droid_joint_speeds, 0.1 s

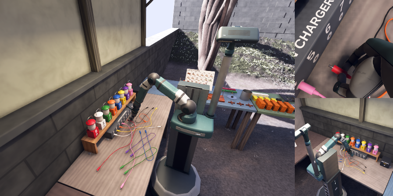R joints 101 57 99 6 86, -12 -560 792, 55 -30 -78, -83 -7 -56, 0, tips 18 36 106, 18 57 108, 6 46 62. Torso joints 688. Base. Camera 977 41 1752, -80 -32 -51, -38 92 2

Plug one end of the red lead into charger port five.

[-0.01, 0.09, -0.11, 0.03, 0.01, 1.00, 0.000, 0.000, 0.000, 0.000, 0.000, 0.000, 0.000, 0.000, 0.000, -0.001, 0.000, 0.000, 0.00]
